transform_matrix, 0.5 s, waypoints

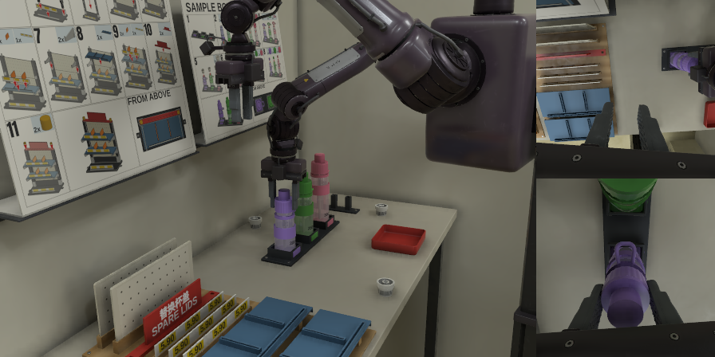R 556 8 151, 0 1 -100, -95 -30 0, 49. L 515 204 421, 1 0 -100, 4 -100 0, 28. Base. Camera -309 1111 632, 61 -74 -28, -77 -63 -3
right matrix: 0.298 -0.954 0.001 0.556 -0.954 -0.298 0.009 0.008 -0.008 -0.004 -1.000 0.151; gripper: 0.049
left matrix: 0.999 0.036 0.005 0.515 0.036 -0.999 -0.001 0.204 0.005 0.001 -1.000 0.421; gripper: 0.028
base: 0.000 0.000 0.000

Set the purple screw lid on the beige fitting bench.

right matrix: 0.776 -0.631 0.003 0.557 -0.631 -0.776 0.001 0.007 0.002 -0.002 -1.000 0.163; gripper: 0.040
